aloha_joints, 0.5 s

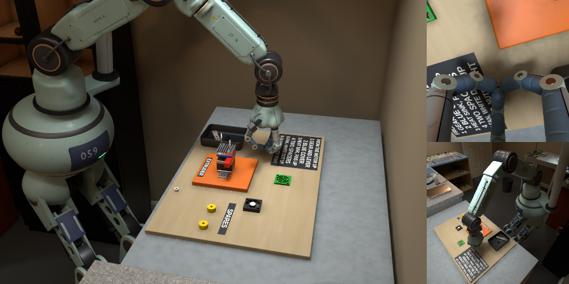R joints -28 46 81 -6 45 -124, 494 280 33, 0 0 -100, -92 40 0, 7, tips 0 -10 131, 10 6 131, -10 6 131. Torso joints 251. Base. Camera 1110 -698 717, -56 67 -49, 78 63 -3
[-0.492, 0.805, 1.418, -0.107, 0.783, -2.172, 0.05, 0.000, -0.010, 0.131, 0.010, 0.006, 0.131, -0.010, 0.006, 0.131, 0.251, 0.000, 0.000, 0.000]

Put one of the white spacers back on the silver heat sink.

[-0.483, 0.708, 1.474, -0.103, 0.821, -2.114, 0.00, 0.000, 0.000, 0.125, -0.004, -0.003, 0.120, 0.003, -0.002, 0.120, 0.251, 0.000, 0.000, 0.000]
